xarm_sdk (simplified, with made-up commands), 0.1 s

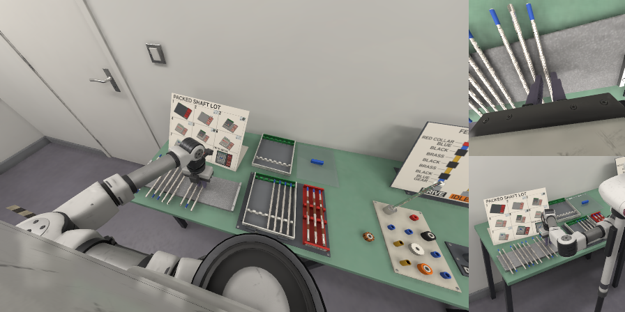R 555 260 846, 0 0 -100, 0 -100 0, 17. Base. Head 16 49. Camera 245 22 1448, 64 18 -75, 28 -96 0
arm.set_servo_cartesian([554.9, 260.5, 846.1, -179.9, 0.2, 0.1])
arm.set_gripper_position(132)
base.move(0.0, 0.0, 0.0)
head.move(16.1, 48.6)

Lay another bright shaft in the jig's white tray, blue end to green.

arm.set_servo_cartesian([553.9, 260.2, 831.1, -179.8, 0.1, 0.5])
base.move(-0.2, 0.0, 0.0)
